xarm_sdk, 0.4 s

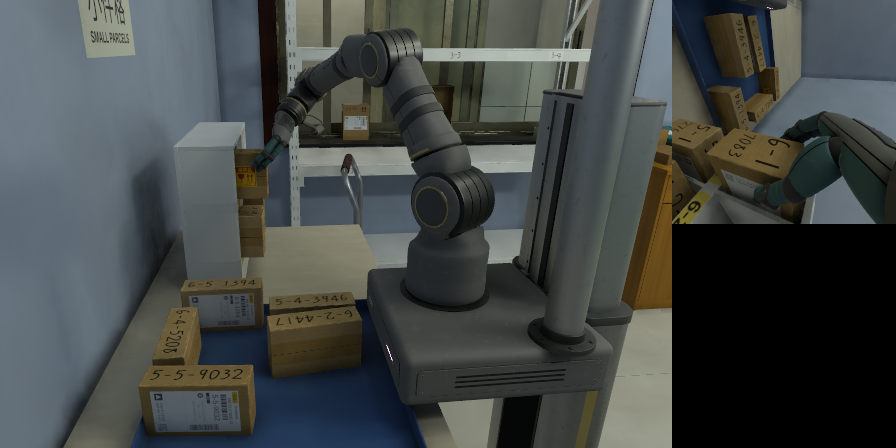R 373 -315 295, 67 -3 -74, 2 100 -1, 57, tips 13 5 105, 18 73 106, 3 76 105. Base. Camera 328 711 527, -11 -93 -34, -99 11 1
arm.set_servo_cartesian([373.2, -314.6, 294.5, -179.0, 42.2, 179.3])
arm.set_gripper_position(600)
arm.move_thumb(12.9, 5.1, 104.7)
arm.move_index(18.1, 73.4, 105.7)
arm.move_middle(2.9, 75.8, 105.1)
base.move(0.0, 0.0, 0.0)

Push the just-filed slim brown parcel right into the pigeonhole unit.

arm.set_servo_cartesian([306.7, -324.3, 290.8, -179.0, 41.9, 174.2])
arm.set_gripper_position(590)
arm.move_thumb(12.9, 5.2, 104.7)
arm.move_index(18.0, 73.6, 105.7)
arm.move_middle(3.5, 73.4, 105.0)
